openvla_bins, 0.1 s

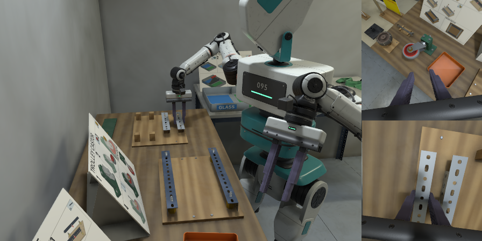R -8 4 1677, 2 91 42, -99 6 -8, 34. L 221 167 743, -31 95 0, -77 -25 59, 43. Base. Camera 728, -2 -91 -41

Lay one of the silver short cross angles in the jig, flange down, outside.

127 118 121 128 130 128 1 128 128 128 128 128 128 85 128 128 128
